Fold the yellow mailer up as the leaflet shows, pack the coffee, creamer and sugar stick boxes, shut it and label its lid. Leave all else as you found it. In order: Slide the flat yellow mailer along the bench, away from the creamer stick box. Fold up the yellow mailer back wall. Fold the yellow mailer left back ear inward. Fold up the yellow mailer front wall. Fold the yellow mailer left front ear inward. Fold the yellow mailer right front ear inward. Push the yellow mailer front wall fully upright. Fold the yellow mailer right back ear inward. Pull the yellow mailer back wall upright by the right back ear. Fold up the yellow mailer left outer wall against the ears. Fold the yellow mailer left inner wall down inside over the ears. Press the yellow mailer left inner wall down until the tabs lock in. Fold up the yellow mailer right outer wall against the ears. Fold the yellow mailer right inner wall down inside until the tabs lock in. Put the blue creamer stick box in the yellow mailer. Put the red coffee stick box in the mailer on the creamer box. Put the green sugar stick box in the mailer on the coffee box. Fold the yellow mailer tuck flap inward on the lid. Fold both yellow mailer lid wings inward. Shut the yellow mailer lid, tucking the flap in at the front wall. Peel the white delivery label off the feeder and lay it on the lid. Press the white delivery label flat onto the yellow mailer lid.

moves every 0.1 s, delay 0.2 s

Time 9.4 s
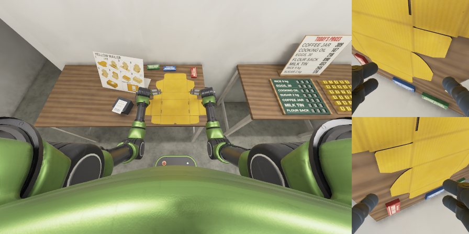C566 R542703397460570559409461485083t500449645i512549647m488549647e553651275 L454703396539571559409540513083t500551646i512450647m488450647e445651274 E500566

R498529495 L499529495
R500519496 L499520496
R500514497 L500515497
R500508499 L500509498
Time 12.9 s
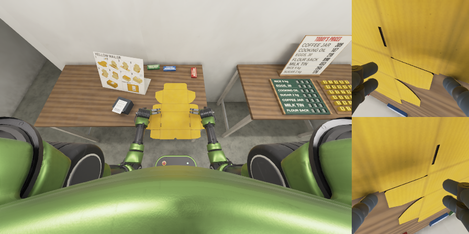C565 R541718362460576551409461487084t500448646i512549647m488549647e554654247 L453718362539576552409540511084t500551645i512450647m488450647e444654246 E500566

R474485458495496509500 L494483520491506486500t500499500
R470492450495496510500 L494487524489508482500
R468495447495496511500 L493490525489509480500
R467495447494495511500 L493490525489510480500
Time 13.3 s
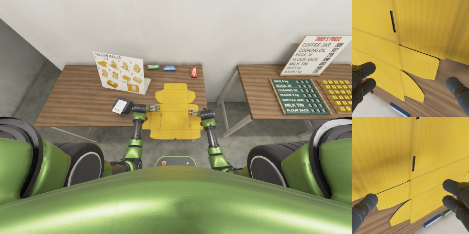C565 R536713354454575547412454487083t500449646i512549647m488549647e555654240 L452712366548575546413548512090t500555646i512447647m488447647e444654253 E500566

R468495447494495511500 L492491524489510480500
R468496448494495511500 L492491523489511481500
R469499449494495511500 L492491523490511481500
R472507457495495510500 L493491523491512481500
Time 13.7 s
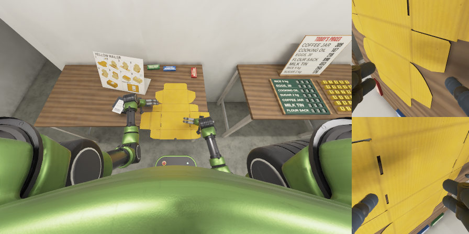C565 R524711336443572540419443486083t500449646i512549647m488549647e559652227 L451709375569566530429569513089t500554646i512447647m488447647e440652271 E500566

R476516466496496509500 L494492522492512481500
R484518478503497506500 L499498514497510484500
R492516485510499503500 L505505504502508488500
R498513490515499501500 L510512496506507491500
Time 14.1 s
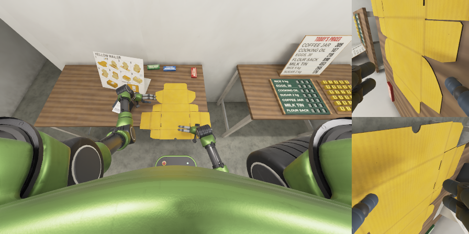C565 R514712320433567532427433486083t500449646i512549647m488549647e564649219 L449706383586550512449585513089t500554646i512447647m488447647e432643293 E500566

R501512490516500501500t500499500 L515514493509506491500
R501508493511500501500 L530512493510507490500
R500504496506500500500t500498500 L545510492510508489500
R500501499502500500500t500497500 L554507492510508490500
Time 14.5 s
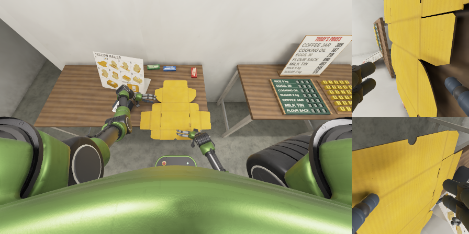C565 R512717316431560540429434476082t500451646i512549647m488549647e569646213 L451709383593537505463590521089t500554646i512447647m488447647e429638300 E500566

R500499501499500500500 L552504491510507491500
R499489509490500501500 L536502492507505494500
R497478519482500502500t500496500 L518500495
R494473534481499504500
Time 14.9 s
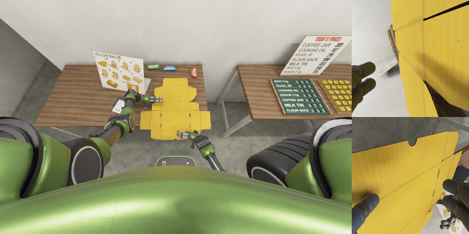C565 R512718316431558543429435473082t500450646i512549647m488549647e570645212 L468712381597525500476591535089t500554646i512447647m488447647e433638301 E500566

R491477546487498505500t500503500i500497500m500497500
R490486555494498505500t500511500i500489500m500489500
R489495557499499504500 L500499499
R487510554503501500500t500511500i500489500m500489500
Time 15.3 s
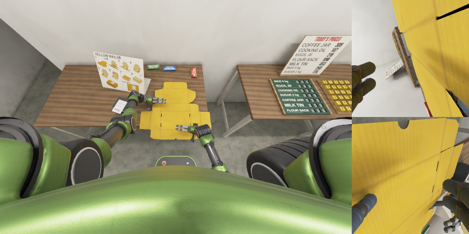C565 R510711325428562531432429485084t500448646i512549647m488549647e562650223 L472712380597522499480590538089t500554646i512447647m488447647e434638301 E500566

R485523547506503496500t500512500i500488500m500488500
R488526531506504495500t500512500i500488500m500488500
R493522515t500512500i500487500m500487500
R498519504t500503499i500497499m500497499
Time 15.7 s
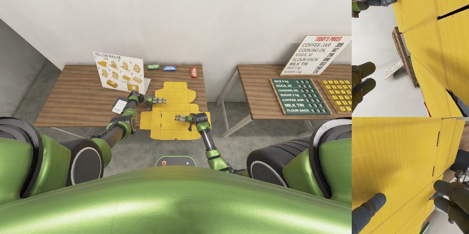C566 R506713344427561532433428485058t500461646i512536647m488536647e556654240 L472712379597523499480590538089t500554646i512447647m488447647e434638300 E500566

R500518499t500511497i500489497m500489497 Lt500499500
R500513498t500520493i500481494m500481494
Rt500524490i500475492m500475492 Lt500497500
Rt500516493i500482494m500482494 Lt500496500
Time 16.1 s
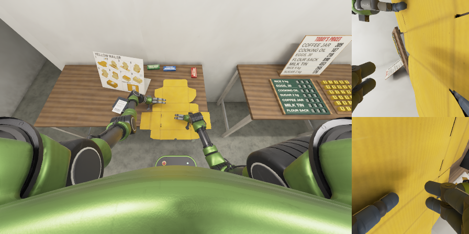C565 R504720349430562536430430484030t500479643i512526646m488526646e556654245 L472712379597522499480590538092t500557645i512447647m488447647e434638301 E500566

Rt500480508i500512504m500512504
Rt500472511 Lt500497500
R500501498t500468510 Lt500497500
Rt500472507i500507502m500507502
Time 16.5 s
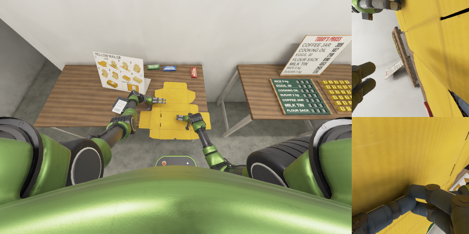C566 R504722348430562536430431484000t500496637i512507641m488507641e555654245 L472712379597523499480590538090t500555645i512447647m488447647e434638301 E500566

Rt500473505
Rt500473505
Rt500472504 Lt500496501
Rt500471504 L501495502493499502500t500495501
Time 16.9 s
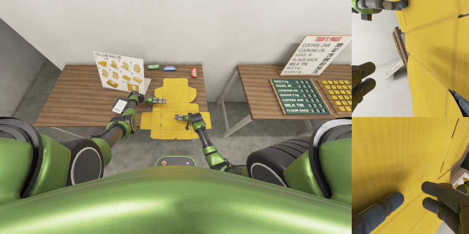C565 R504721349430562536430430484023t500483644i512523646m488523646e556654246 L472712380598522498480590538091t500555645i512447647m488447647e435638302 E500566

R503507499t500470503 L501489505485497503500
Rt500469503 L502484505480496504500
Rt500468503 L502482503481496504500t500497501i500501500m500501500
Rt500468503 L500480492493500500500t500495501i500502500m500502500
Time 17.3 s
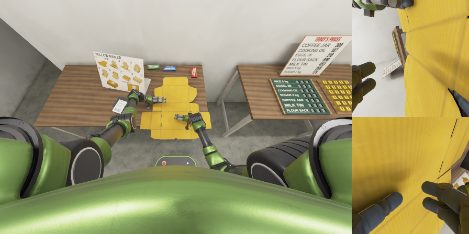C565 R504721349430561537430430484024t500481644i512523646m488523646e556654246 L473710381597523498478593528090t500555645i512447647m488447647e435637303 E500566

Rt500467503 L498478479507503495500t500489500i500506500m500506500
Rt500466503 L496478466517505493500t500480500i500512500m500512500
Rt500465502 L496480459522505493500t500475499i500516500m500516500
Rt500464502 L496486456523505495500t500501500i500497500m500497500
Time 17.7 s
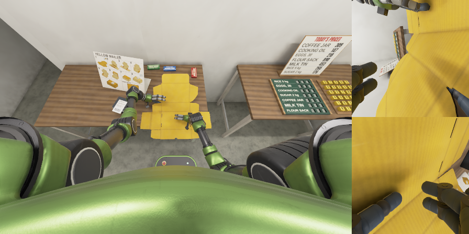C565 R504720349430561537430430484025t500481644i512523646m488523646e556654246 L472703377598522497480595523084t500552646i512451647m488451647e435640299 E500566

Rt500464502 L498492456523504497500t500504500i500495500m500495500
Rt500464502 L500498468517503503500t500509499i500492499m500492499
L501504483510501510500t500505499
R504510498 L499511506500498516500i500499500m500499500
